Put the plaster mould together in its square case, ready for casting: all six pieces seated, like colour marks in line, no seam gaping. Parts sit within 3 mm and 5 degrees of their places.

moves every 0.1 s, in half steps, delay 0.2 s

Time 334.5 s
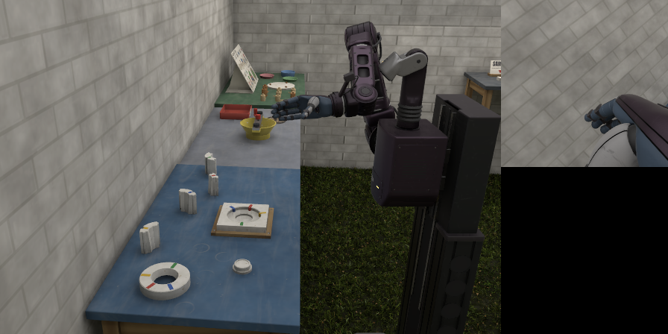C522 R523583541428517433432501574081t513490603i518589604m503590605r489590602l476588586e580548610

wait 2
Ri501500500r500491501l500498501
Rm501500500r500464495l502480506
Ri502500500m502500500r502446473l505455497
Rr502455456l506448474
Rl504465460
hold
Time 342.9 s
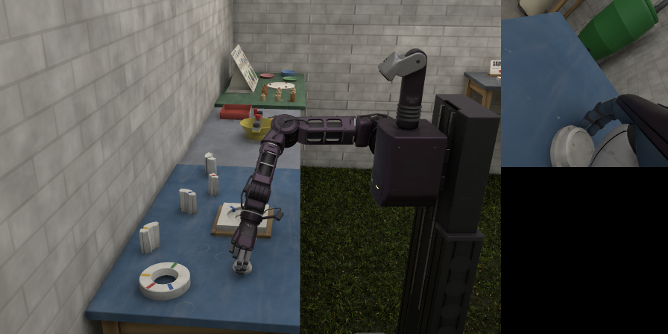C522 R494695543478598503483500401054t513506605i520572605m505572605r492534556l482533550e527622620

Rt500504500i500495500m500495500
Rt500504500i500495500m500495500
Rt500504500i500495500m500495500
Rt500504500i500495500m500495500
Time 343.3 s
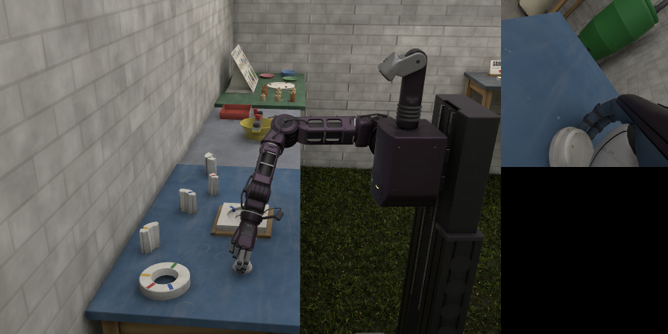C522 R494695543478598503483500401046t513510605i520568605m505567605r492534556l482533550e527622620

Rt500499500i500495500m500499500
Rt500504500i500499500m500498500
Rt500512499i500497500m500496499r500500498l500500498
Rt501520497i499494499m500492498
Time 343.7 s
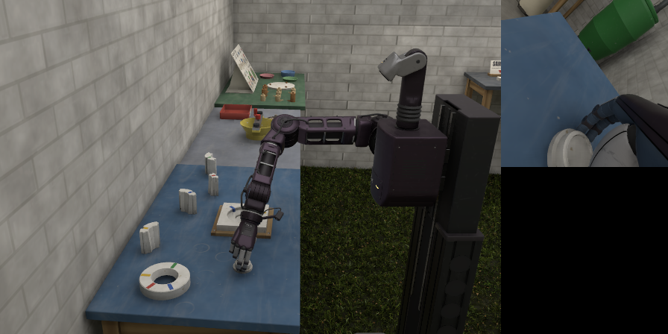C522 R494695543478598503483500401043t513509605i520564606m505565606r492534556l482533550e527622620

Ri499492498m500491497r500500497
Rt502520496i499489498m500489497l501500498
Rr500500498
Rr500500498l501500498
Rr500500498l500500498
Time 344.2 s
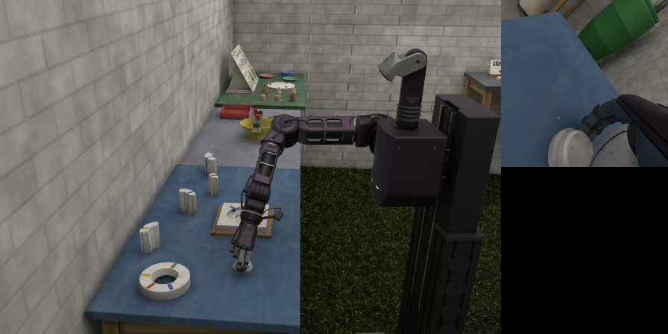C522 R494695543478598503483500401040t513512605i520564605m505565605r492534553l482533548e527622620

hold
Rr500500498l500500498
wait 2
Rr500501498l500501498
R502496499
R501484497
R501468497
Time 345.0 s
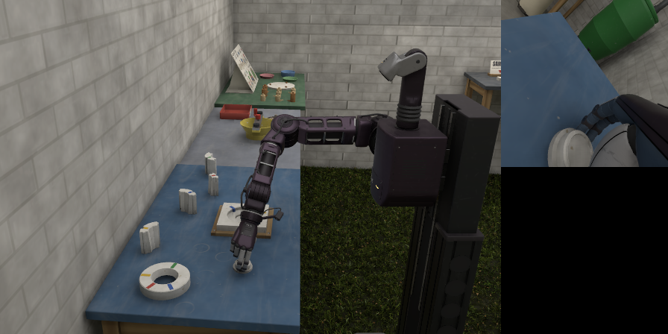C522 R494695543478598503483500401040t513512604i520564605m505565605r492534548l482534544e527622620

R502462499
R503466501r500501499l500501500
R502480499
hold
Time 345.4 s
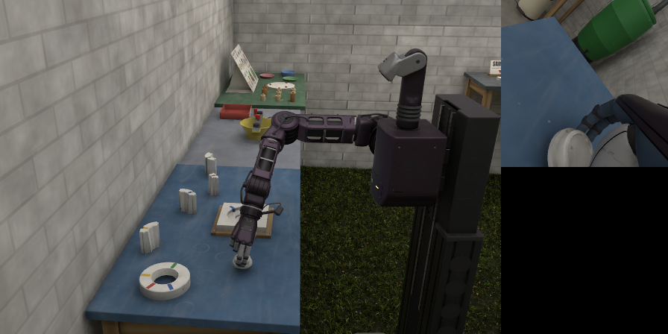C522 R494689543478598503483500401040t513512604i520564605m505565605r492534548l482534543e527618621

hold
hold
R502496515
R504492536
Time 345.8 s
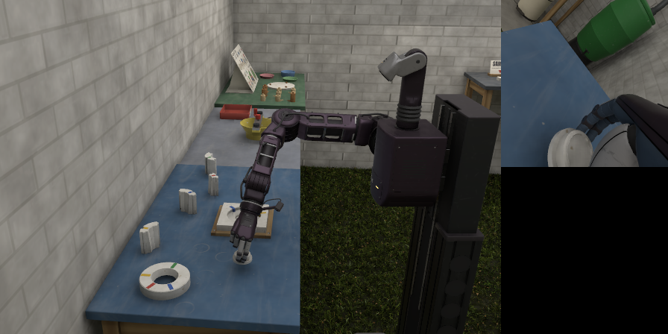C522 R494687543478598503483500401040t513512604i520564605m505565605r492535547l482535543e527617621

R503488564
R502484589
R503480609e525480595
R503482621e536484605
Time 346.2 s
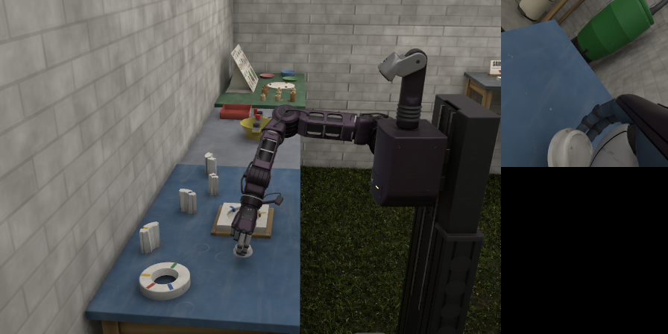C522 R494685558478598503483499401040t513512604i520564605m505565605r492535547l482535543e529615633

R504488625e545496609
R503494628e551506603
R502498627e555516595
R502500624e560522587
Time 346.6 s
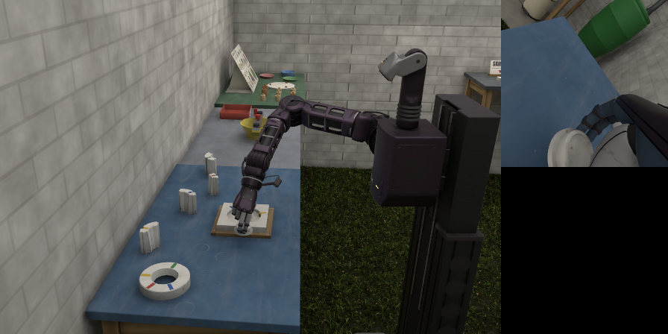C522 R495683582478598503483499401040t513512604i520564605m505565605r492535547l482535543e538614655

R502502612e558520572
R502502593e549520554
R501512561e529520531
R500520531e513514513
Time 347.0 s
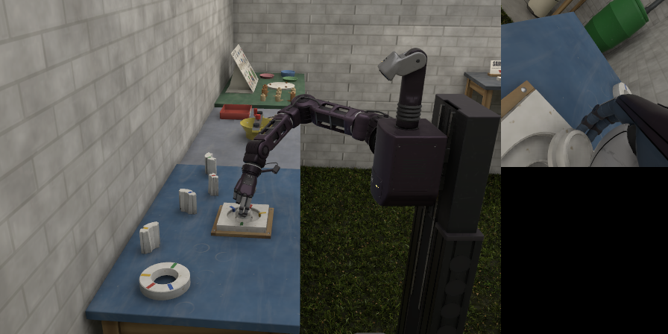C522 R495683606478598503483499401040t513512604i520564605m505565605r492535547l482535543e550618671

R501516509e505506504
Re500500500
hold
hold
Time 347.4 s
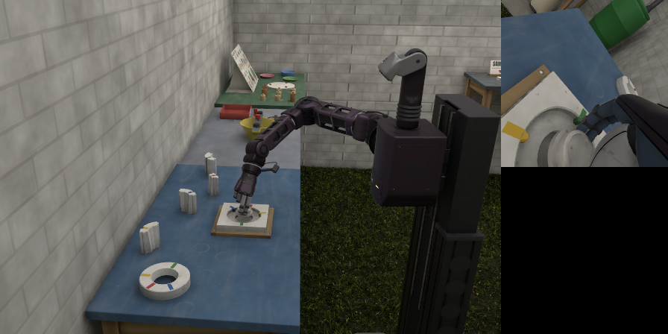C522 R495686610478598503483499401040t513512604i520564605m505565605r492535547l482535543e552620673

hold
hold
R501508497499500498500
R501518497
R499522498
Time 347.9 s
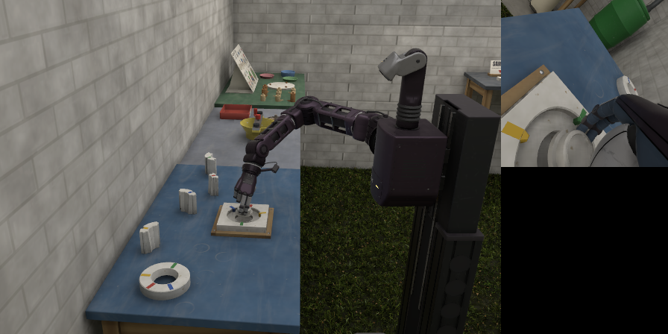C522 R495687610479598503483499401040t513512604i520564605m505565605r492535547l482535543e552620673

R501520497
R501516497
R502514499
R502508499
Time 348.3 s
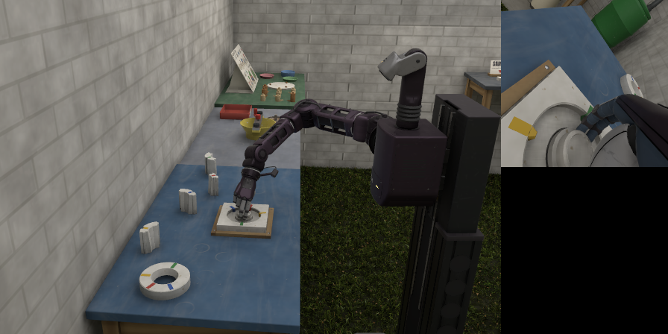C522 R494692609479598503483499401040t513512604i520564605m505565605r492535547l482535543e551623672

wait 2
Rt501510499i499495499m500495499
Rt500501500i500501500m500499500
Rt500498500i500502500m500502500
Rt500496500i500505500m500504500
Rt500489500i500512500m500511500r500500501l500500501
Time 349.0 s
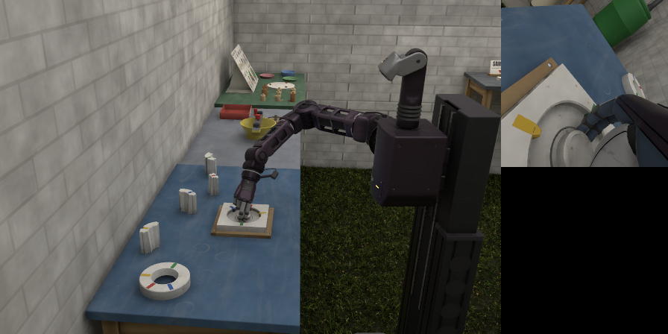C522 R494692609479598503483499401042t513511604i520564605m505566606r492535547l482535543e551623672

Rt500487500i500515500m500511500r500499505l500498504
Rt500486500i500517500m500508500r500499504l500499503
Rt500495499i500518499m500502499l501498504
Rt500501500i501519499r500500502l500500502
